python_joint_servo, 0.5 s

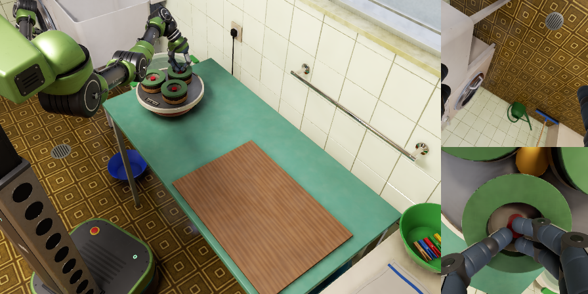R joints -21 60 36 -40 -98 -90, 735 -43 970, -2 0 -100, -28 96 0, 0, tips 0 -11 145, 12 6 144, -12 7 145. L joints 41 37 76 -30 -114 -46, 529 686 954, 34 34 -88, -94 6 -34, 126, tips 0 75 145, 12 -74 147, -12 -74 147. Torso joints 614. Base. Camera -372 -949 1981, 58 36 -73, 53 -85 0
right.servo_j([-0.362, 1.040, 0.620, -0.698, -1.706, -1.579])
right.gripper.move(0.000)
right.move_thumb(0.000, -0.011, 0.145)
right.move_index(0.012, 0.006, 0.144)
right.move_middle(-0.012, 0.007, 0.145)
left.servo_j([0.711, 0.638, 1.326, -0.523, -1.981, -0.796])
left.gripper.move(0.126)
left.move_thumb(0.000, 0.075, 0.145)
left.move_index(0.012, -0.074, 0.147)
left.move_middle(-0.012, -0.074, 0.147)
torso.move(0.614)
base.move(0.000, 0.000, 0.000)

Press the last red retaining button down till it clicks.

right.servo_j([-0.360, 0.988, 0.696, -0.702, -1.700, -1.582])
right.move_thumb(0.000, 0.003, 0.139)
right.move_index(0.012, 0.000, 0.142)
right.move_middle(-0.012, -0.001, 0.142)
left.servo_j([0.709, 0.643, 1.320, -0.525, -1.983, -0.795])
torso.move(0.613)
